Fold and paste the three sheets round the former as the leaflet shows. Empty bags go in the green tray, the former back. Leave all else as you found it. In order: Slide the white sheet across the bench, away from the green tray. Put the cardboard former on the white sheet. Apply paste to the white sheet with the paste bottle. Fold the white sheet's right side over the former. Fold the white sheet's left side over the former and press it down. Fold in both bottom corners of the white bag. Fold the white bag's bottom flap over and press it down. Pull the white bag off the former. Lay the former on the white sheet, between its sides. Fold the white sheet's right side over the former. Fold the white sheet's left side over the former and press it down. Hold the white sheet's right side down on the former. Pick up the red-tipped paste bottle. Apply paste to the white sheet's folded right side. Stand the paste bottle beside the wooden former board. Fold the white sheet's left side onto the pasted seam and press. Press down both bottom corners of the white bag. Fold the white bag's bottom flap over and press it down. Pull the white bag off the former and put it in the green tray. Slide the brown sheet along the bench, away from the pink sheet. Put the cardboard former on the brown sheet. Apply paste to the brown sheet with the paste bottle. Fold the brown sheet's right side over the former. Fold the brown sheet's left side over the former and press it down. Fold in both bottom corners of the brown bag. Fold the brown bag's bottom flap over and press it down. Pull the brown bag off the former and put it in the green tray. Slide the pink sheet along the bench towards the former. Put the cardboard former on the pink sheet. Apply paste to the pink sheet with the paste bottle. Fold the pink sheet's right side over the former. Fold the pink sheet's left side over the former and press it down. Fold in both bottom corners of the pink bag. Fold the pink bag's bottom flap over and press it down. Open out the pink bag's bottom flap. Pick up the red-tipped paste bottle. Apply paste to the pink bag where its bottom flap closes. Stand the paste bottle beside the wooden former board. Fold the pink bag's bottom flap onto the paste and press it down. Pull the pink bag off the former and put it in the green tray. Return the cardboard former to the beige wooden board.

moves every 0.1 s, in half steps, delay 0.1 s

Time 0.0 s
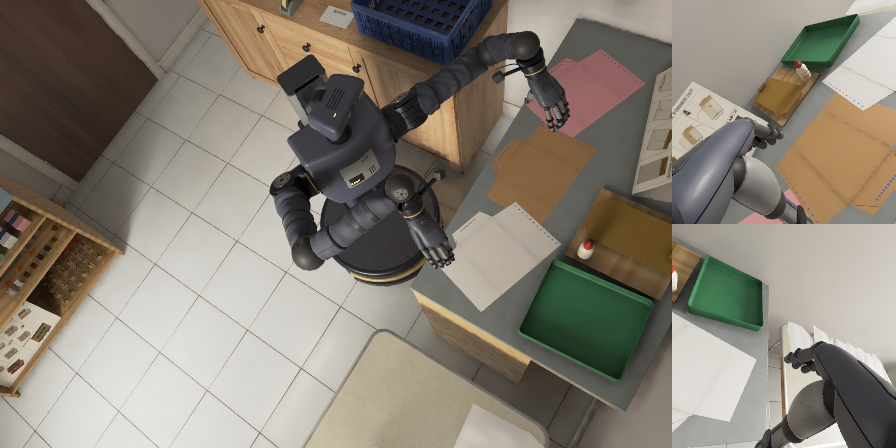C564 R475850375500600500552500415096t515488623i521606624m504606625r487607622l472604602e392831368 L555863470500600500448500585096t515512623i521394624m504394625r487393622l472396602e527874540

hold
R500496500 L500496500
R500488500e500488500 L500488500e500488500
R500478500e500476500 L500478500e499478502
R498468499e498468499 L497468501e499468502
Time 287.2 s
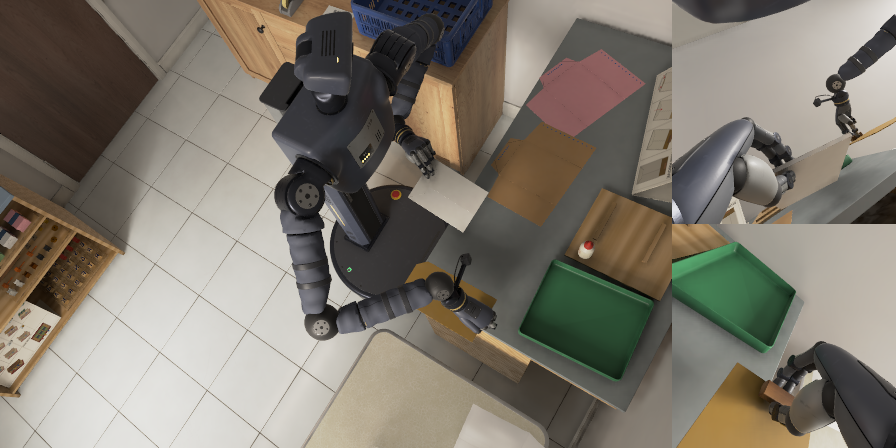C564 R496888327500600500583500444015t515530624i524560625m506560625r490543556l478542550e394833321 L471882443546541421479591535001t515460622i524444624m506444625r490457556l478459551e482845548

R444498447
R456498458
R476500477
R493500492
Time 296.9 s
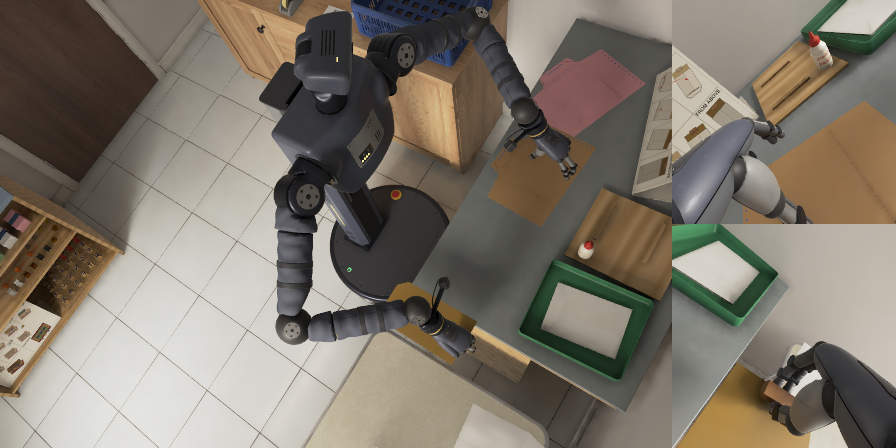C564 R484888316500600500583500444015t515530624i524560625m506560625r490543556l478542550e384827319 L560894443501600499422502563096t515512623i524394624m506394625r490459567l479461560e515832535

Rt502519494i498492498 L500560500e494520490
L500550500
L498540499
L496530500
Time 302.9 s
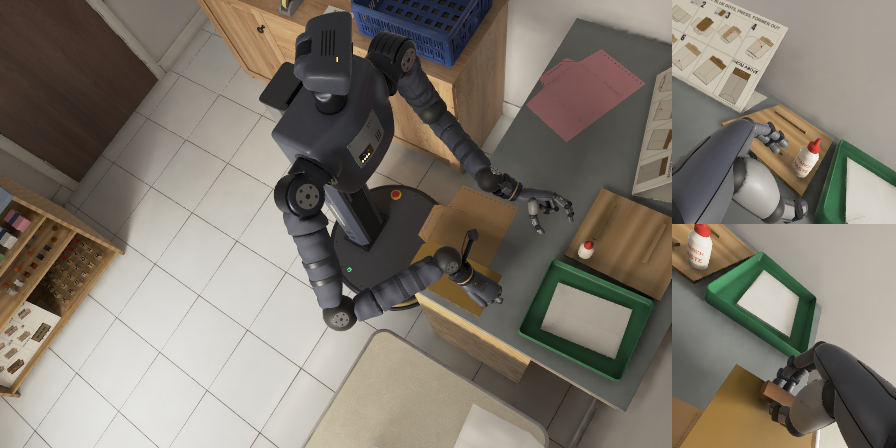C564 R507894351500600500583500444016t515530624i524560626m506560625r490543556l478542550e410844330 L558888394537548420408509463068t515495624i524412625m506412625r490460566l479461560e477874493

R555514586 L542498501477480502500e513498478
R554514585 L535500502481482502500e507498477
R546512574 L520500501488490501500
R537508561e549508540
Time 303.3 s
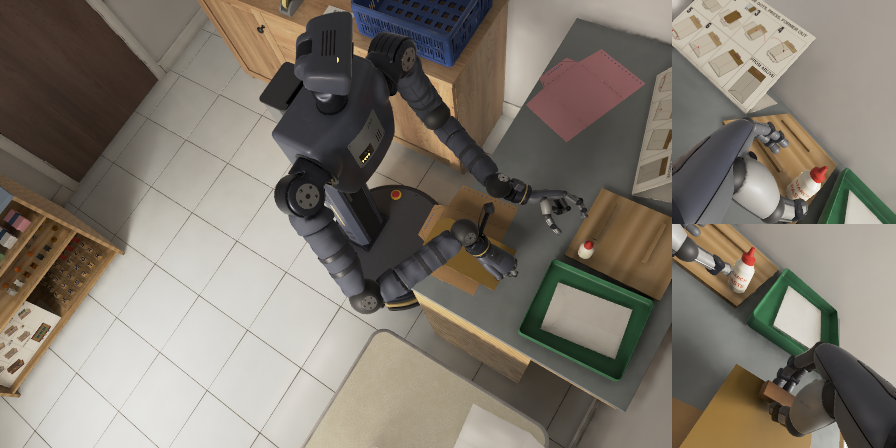C564 R519897370500600500583500444016t515530624i524560626m506560625r490543556l478542550e426850341 L567887395547535419414500450068t515495624i524412625m506412625r490460566l479461560e480873488

R521504535
hold
hold
hold
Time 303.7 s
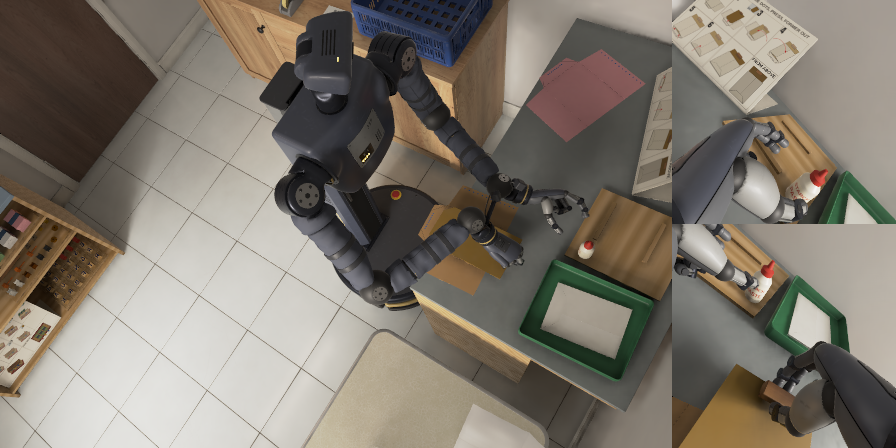C564 R523898376500600500583500444016t515530624i524560626m506560625r490543556l478542550e433851347 L567887395548534419414500449068t515495624i524412625m506412625r490460566l479461560e480873488

L500500500
R505504503 L504506496
R512516508500496500500 L513518484
R514526512500494500500 L520528470
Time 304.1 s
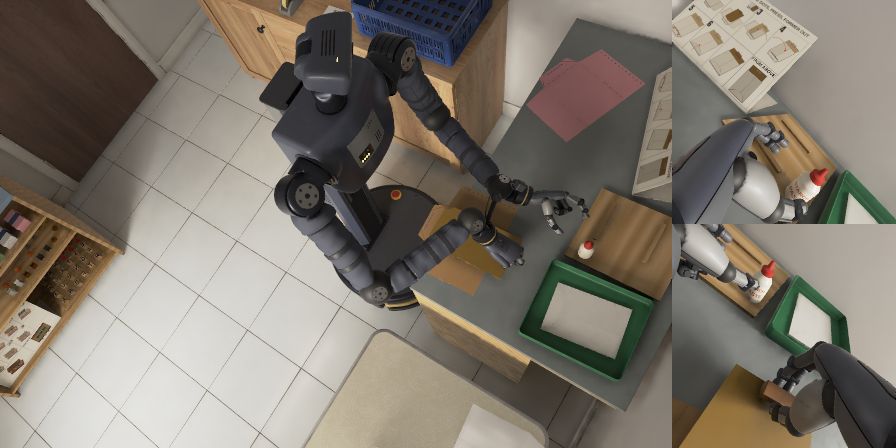C564 R524899377500600500584500445016t515530624i524560626m506560625r490543556l478542550e433852348 L569889393548534419414500449068t515495624i524412625m506412625r490460566l479461560e480873485

R515532510500494500500 L524536461
R513528506 L523538458
R506520505500498500500 L522532462
R502512505t501507499i499497499m500498500 L519524467
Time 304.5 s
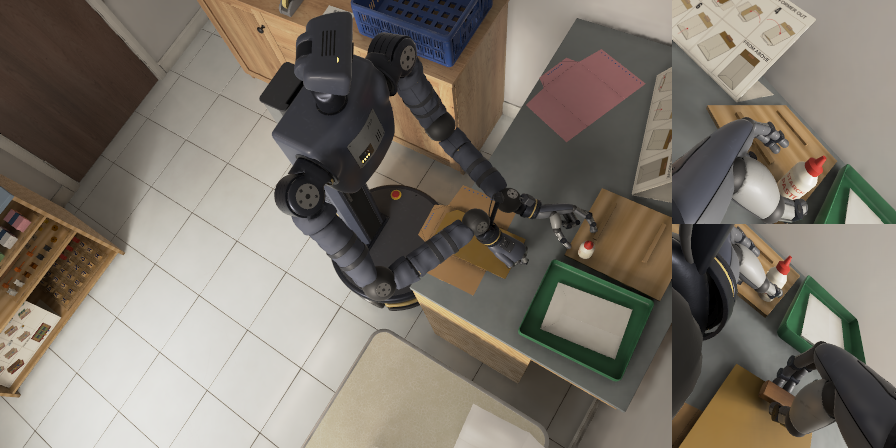C564 R526905379500600500585500448016t515530624i524560626m506560625r490543556l478542550e435853351 L574897384548534419414500449068t515495624i524412625m506412625r490460566l479461560e484871474

Rt500501500i500499500m500499500 L516518472
Rt500499500i500501500m500501500 L512512481t500496500i500506500m500505500
Rt500498500i500503500m500503500 L505504489
Rt500497500i500504500m500504500 L502502496t500496500m500505500
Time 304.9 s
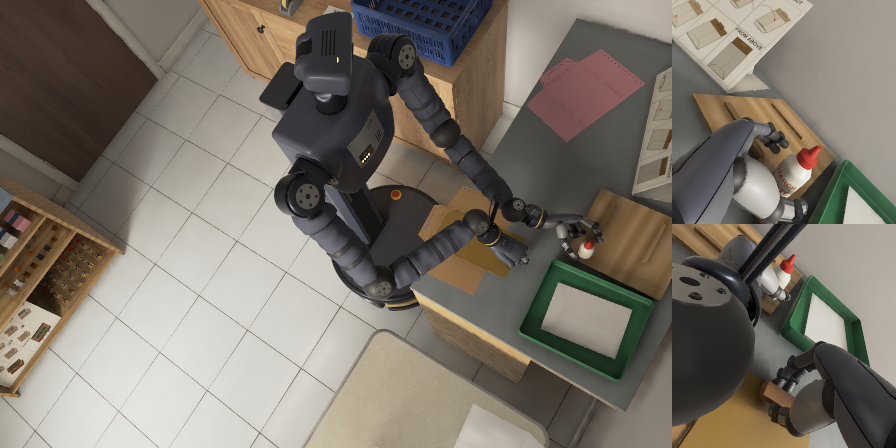C564 R526906379500600500585500448019t515528624i524561626m507561625r490543556l478542550e435853351 L577899380548534419414500449063t515493624i524415625m506414625r490460566l479461560e486869469

R500496500t500493500i500510500m500508500r500499502l500499501 Lt500496500i500505500m500505500
R500490500i500510500m500509500r500499504l500499503 Lt500496500i500505500m500505500
R500482500t500496500r500498507l501498506 Lt500496500i500505500m500505500
R498474499t500499500r500499506l500499504 Lt500496500i500505500m500505500
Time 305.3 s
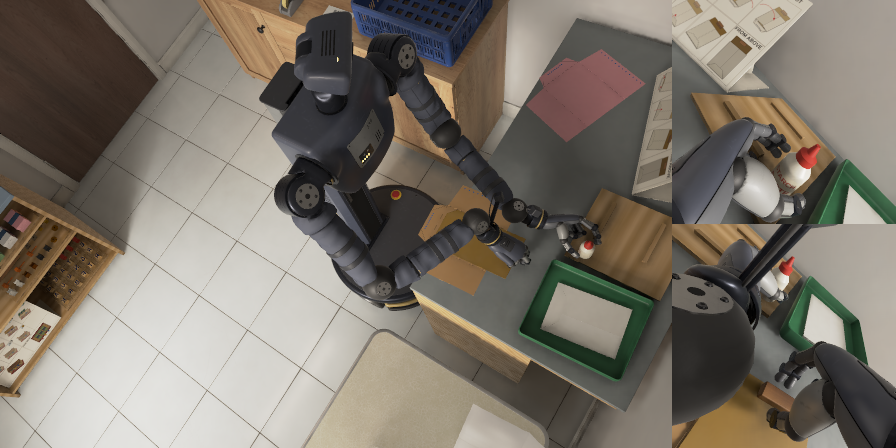C564 R526905379500600500585500448034t515521624i524571626m507570625r490541558l478541552e435853351 L577900380548534419414500449052t515488624i524422625m506420625r490460566l479461560e486869468

R499470497 Lt500496500i500505500m500505500
R500474500r500500502l500500502 Lt500496500i500505500m500505500
R502486501r500500502 Lt500496500i500505500m500505500
Rr500500502 Lt500495500i500504500m500505500
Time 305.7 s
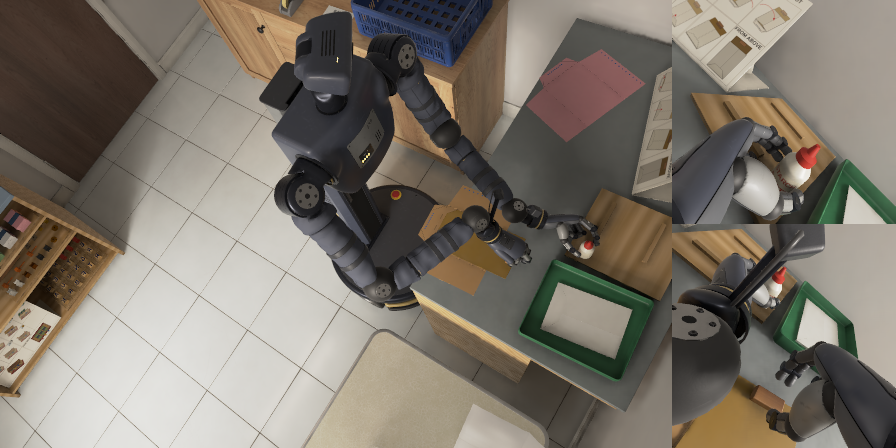C564 R526899379500600500585500448037t515521624i524573626m507572625r490541564l478540557e435852350 L577900380548534419414500449041t515484624i524428625m506427625r490460566l479461560e486869468

R500500500r500500502l501500502 Lt500495500i500505500m500505500
Lt500495500i500505500m500505500
Lt500499500i501500500m500501500
Rl500499501 Lt500494499i500501499m500502499l500500499
Lt501490498i499503499m500503498r500500497l501500498
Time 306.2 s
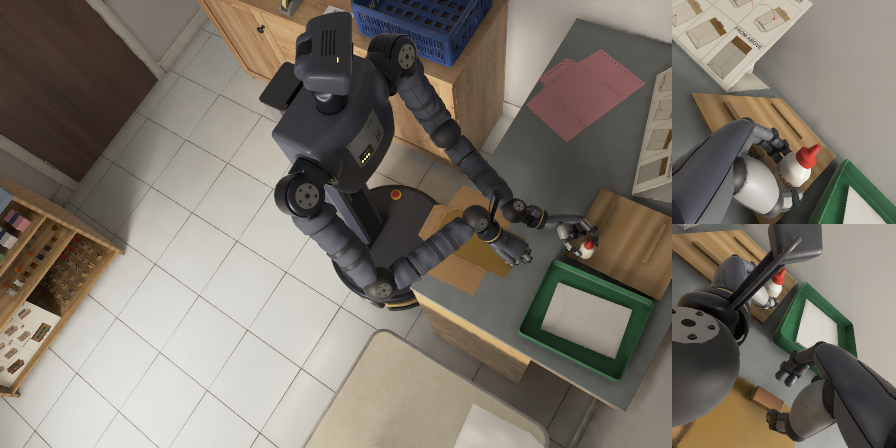C564 R526899379500600500585500448037t515521624i524573626m507572625r490540566l479540559e435852350 L577900380548534419414500449035t515481625i524431626m506431626r490460566l479461560e486869468

Lt501487498i499505499m500505498l501500497
Li499506499r500500497
Li499507499m500507498r500500497l501500497
Lr500500497
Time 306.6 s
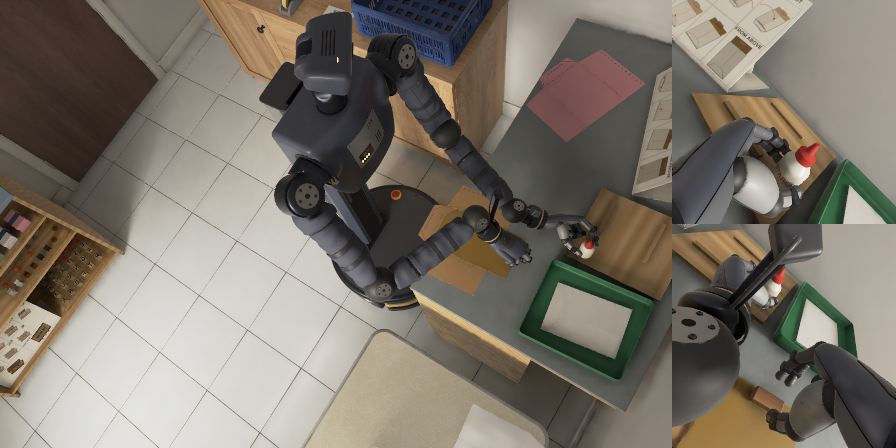C564 R526899379500600500585500448037t515521624i524573626m507572625r490540566l478539560e435852350 L577900380548534419414500449033t515479624i524431625m506431625r490460563l479461557e486869468

Lt501488498r500500497l501499498
R496490496e498492490 L500492500r500500497l500500498
R487472485497500496500e489488477 L499480502
R476460472493500492500 L496466504506502496500m499506499r500499497l500500498e504504520
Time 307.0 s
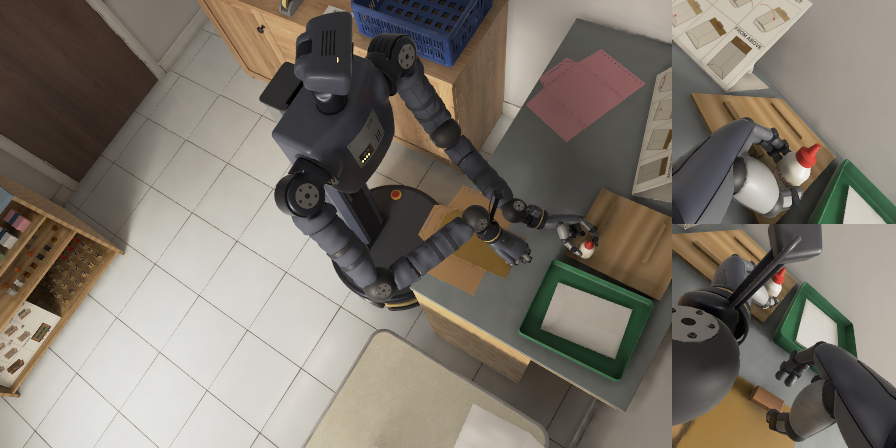C564 R526898379500600500585500448037t515521624i524573626m507572625r490540566l478539560e435851349 L577899380548535419414500449033t515479625i523432625m507432625r490460560l480461554e486869468

R462458461490504488500 L487458509521508490500
R451464451487510487500 L478456513535514484500
R442480442481514484500 L471458521547520479500r499499499l500499499e521500560
R436494436480518481500 L466458523553524475500e537492570
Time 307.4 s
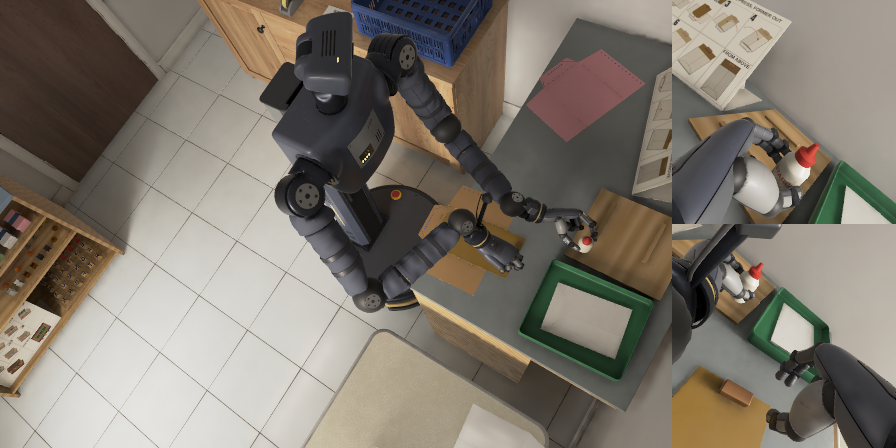C564 R519890370508599492583489445037t515521624i524573626m507572625r490540566l478539560e427850341 L574891382546543422412513455033t515479625i523432626m506432626r491459557l479461552e487870475

R434500436479520480500i500499500 L464462522555526474500e538488566
R434500436479520480500 L464462522558526473500r500498499l500499499e538484557
R434502436478520482500 L464462522558526473500e541478552
R434502436478522482500 L462462521558526473500e544474547
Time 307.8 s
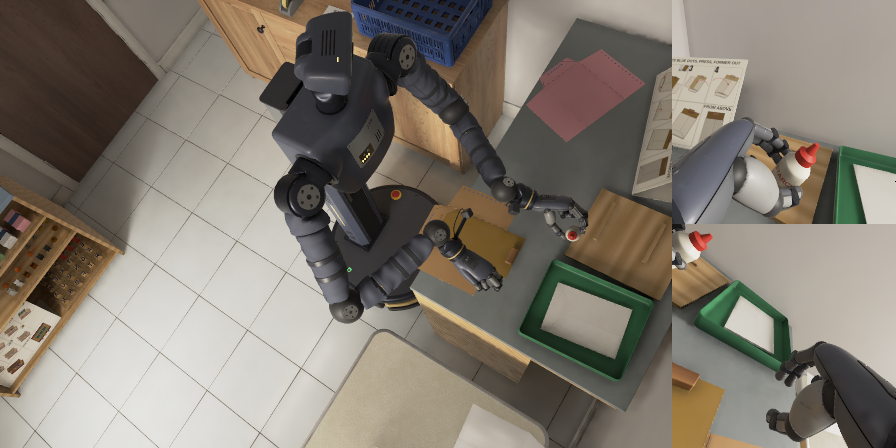C564 R503888353522594473569465437036t515521624i524572626m507572625r490540566l478539560e407850334 L565882388543568440412546489033t515480625i523432626m506432626r490457556l478459551e497866492

R436500436479522480500 L462462521556526472500e546470539
R436502436479520480500 L465468521556526472500e544468533
R436502436478520482500 L467476521556526472500e543468526
R437502435478520482500 L470488521555526471500e538470523
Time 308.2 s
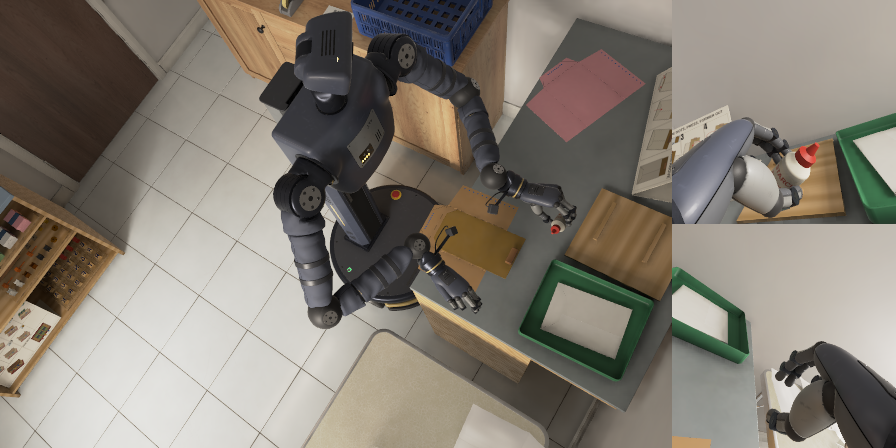C564 R491888340529585456554448434036t515521624i524572626m507572625r490540566l478539560e396848332 L558876393548579461423559524033t515480625i523432626m506432626r490457556l478459551e504861498

R437502435479520480500 L472502520554526469500e530472520
R442502442480520481500 L475514519555526467500e525474517
R453502452483516485500 L477522520553526466500e522476518
R468502466487512491500 L477526520552528468500
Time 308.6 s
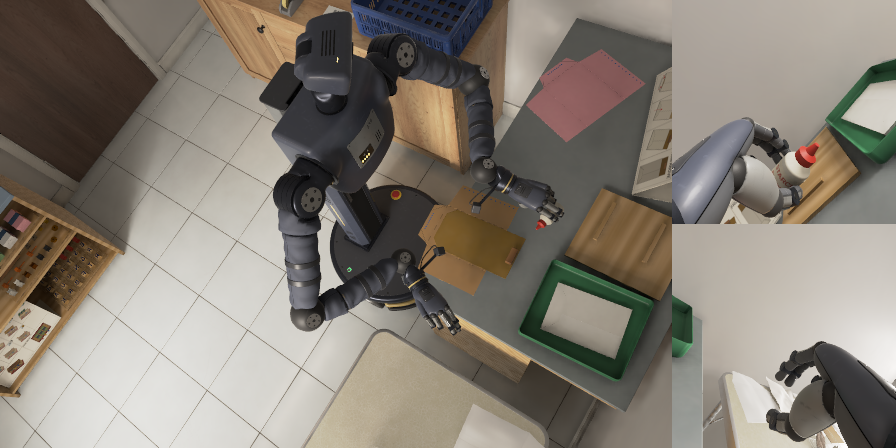C564 R477888325532572439535431437036t515521624i524572626m507572625r490540566l478539560e386846331 L552876398561577484445556562033t515480625i523432626m506432626r490457556l478459551e511855503

R484502483 L477526520552528468500t500488498l500499500
R497500496498502499500 L477526520552528468500
R500498500 L479524521552528468500
L478526522552528468500e516480508
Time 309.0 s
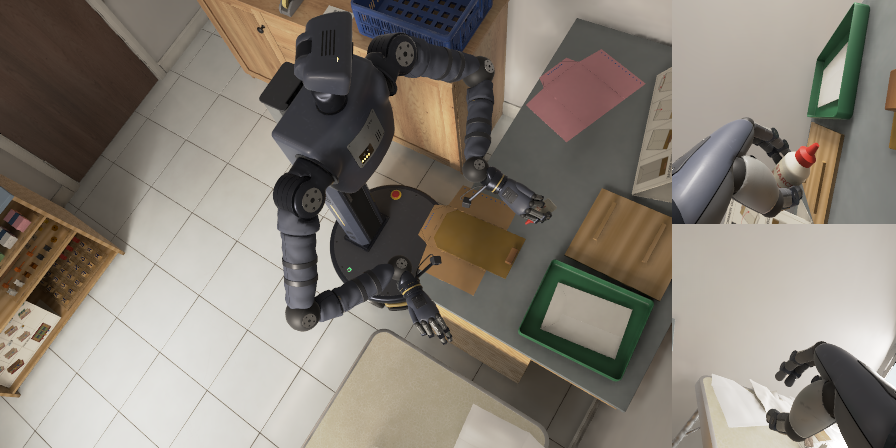C564 R473888320532567433529426440036t515521624i524572626m507572625r490540566l478539560e384846331 L547882404579561499477531592033t515480625i523432626m506432626r490457556l478458551e516850506

L478528522550526467500e517482506
L478528522550526467500
L478526522552528468500
L479524523548526471500
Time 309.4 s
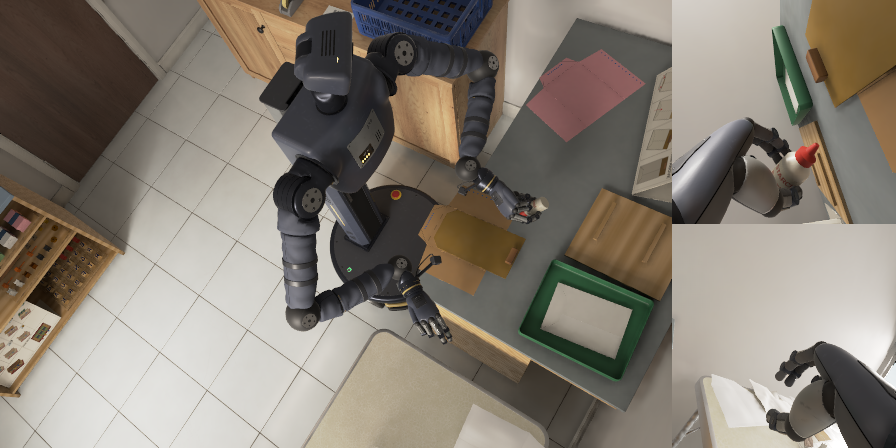C564 R473888320532567433529426440036t515521624i524572626m507572625r490540566l478539560e384846331 L542887409592538501501495600033t515480625i523432626m506432626r490457556l478458551e518847508

L484520519540520473500
L488514514530514481500
L495508506t499488498
hold
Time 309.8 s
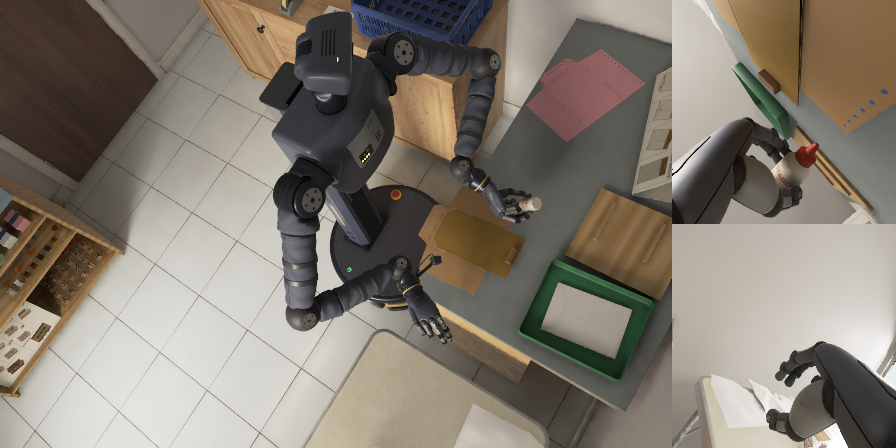C564 R473888320532567433529426440036t515521624i524572626m507572625r490540566l478539560e384846331 L539890412597522496511467594033t515480625i523432626m506432626r490457556l478458551e519846508

hold
hold
Rt503502500i500504500
Rt526514498i501521499m500511502r500500502l500500501
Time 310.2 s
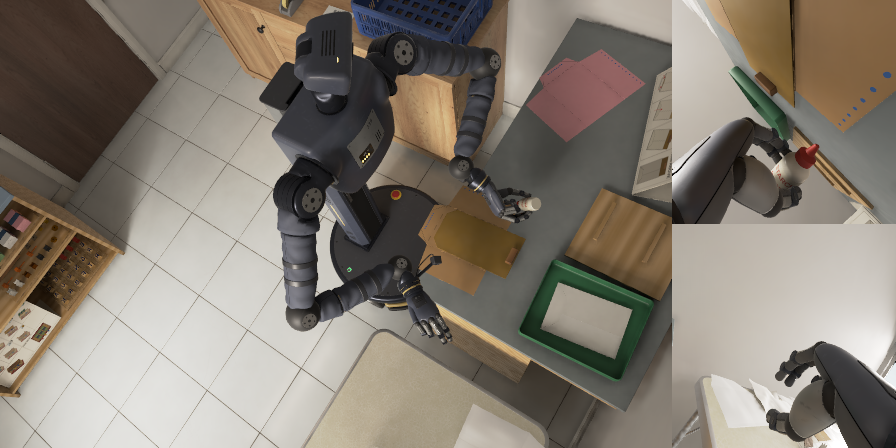C564 R473888320532567433529426440036t515521624i524572626m507572625r490540566l478539560e384846331 L539890412597523496511467594033t514480625i523432626m506432626r490457556l478458551e519846508

Rt547534487i502542492m500533503r498506531l500499511
Rt548553470i502557479m499565489r494545554l493519539
Rt524562458i502549474m498564478r490594534l484562539
Rt494553460m498544476r492596500l479577516
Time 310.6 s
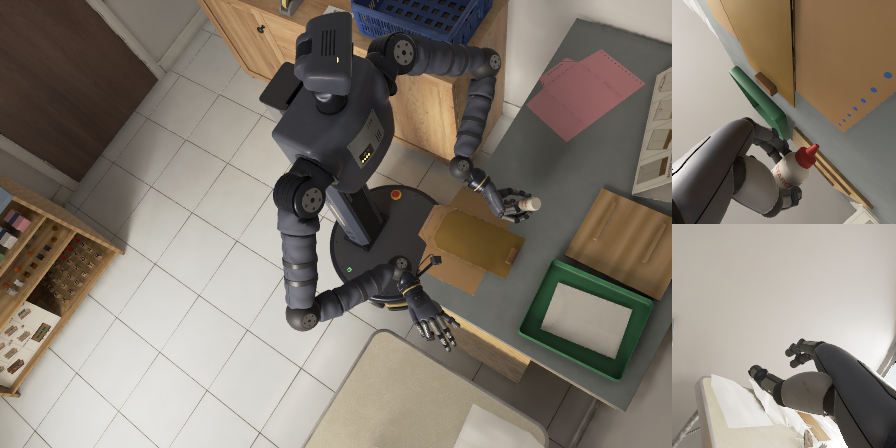C564 R473888320532567433529426440047t568562606i526624614m506623624r484561613l477545588e384846331 L539890412597523496511467594033t514480625i523432626m506432626r490457556l478458551e519846508

Rt484531477i500511490r500556482l487560491
Rt493509493i500500499m499501499l495522489
Rt497497505i501493507m500475517r501498502l498507494
Rt494489513i502484514m500425519r503455518l501484509
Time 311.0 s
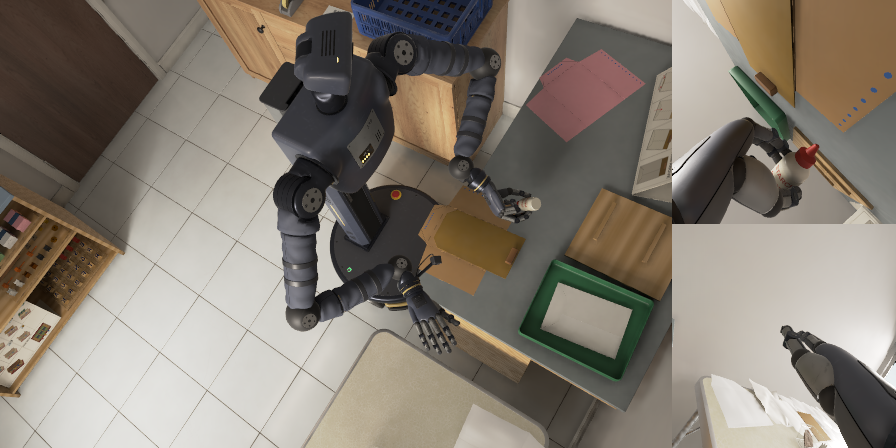C564 R473888320532567433529426440029t559601576i527641600m504649607r481639603l459616592e384846331 L539890412597523496511467594033t514480625i523432626m506432626r490457556l478458551e519846508

Rt484483516i502479516m501397481r507409499l512441507
Rt478481515i501477514m501419446r508408459l519422477
Rt481488506m501464445r506447438l515442456
Ri500491504l509479459
